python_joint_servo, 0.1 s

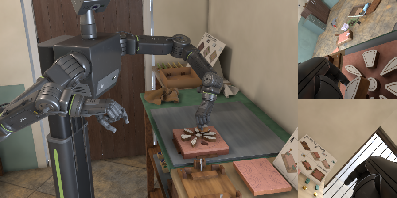R joints -46 56 74 120 108 -53 -26, 390 -450 368, 54 20 -82, 77 28 57, 19, tips 12 17 104, 13 62 105, 5 36 62, -8 34 55, -18 33 50. L joints 85 38 -106 86 116 -54 -79, 516 116 111, 18 7 -98, 37 92 13, 14, tips 13 -21 104, 13 -56 105, 5 -37 53, -9 -35 47, -18 -35 43. Torso joints 787. Base. Camera 803 -1265 811, -34 86 -38, 93 35 -3
right.servo_j([-0.805, 0.982, 1.283, 2.092, 1.882, -0.919, -0.451])
right.gripper.move(0.019)
right.move_thumb(0.012, 0.017, 0.104)
right.move_index(0.013, 0.062, 0.105)
right.move_middle(0.005, 0.036, 0.062)
right.move_ring(-0.008, 0.034, 0.055)
right.move_little(-0.018, 0.033, 0.050)
left.servo_j([1.480, 0.664, -1.844, 1.500, 2.020, -0.940, -1.387])
left.gripper.move(0.014)
left.move_thumb(0.013, -0.021, 0.104)
left.move_index(0.013, -0.056, 0.105)
left.move_middle(0.005, -0.037, 0.053)
left.move_ring(-0.009, -0.035, 0.047)
left.move_little(-0.018, -0.035, 0.043)
torso.move(0.787)
base.move(0.000, 0.000, 0.000)

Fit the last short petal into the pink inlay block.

right.servo_j([-0.805, 0.981, 1.282, 2.091, 1.883, -0.918, -0.453])
right.move_thumb(0.013, 0.017, 0.104)
right.move_index(0.012, 0.062, 0.105)
left.servo_j([1.388, 0.491, -1.736, 1.213, 2.179, -1.222, -2.007])
left.gripper.move(0.000)
left.move_thumb(0.014, -0.032, 0.101)
left.move_index(0.015, -0.045, 0.102)
left.move_middle(0.005, -0.038, 0.053)
left.move_little(-0.018, -0.035, 0.042)
